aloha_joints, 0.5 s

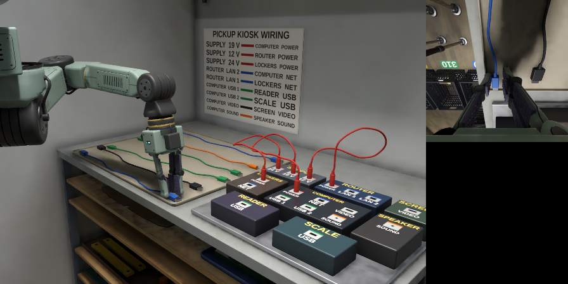R joints -60 97 85 141 80 78 -171, 526 -103 830, -1 -17 -98, 100 0 -1, 22. Torso joints 615. Base. Camera 6 -833 1207, 64 71 -28, 74 -67 -1
[-1.040, 1.697, 1.481, 2.453, 1.389, 1.359, -2.983, 0.18, 0.615, 0.000, 0.000, 0.000]

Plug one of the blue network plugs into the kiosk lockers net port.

[-1.033, 1.693, 1.495, 2.437, 1.401, 1.355, -2.973, 0.18, 0.614, 0.000, 0.000, 0.000]
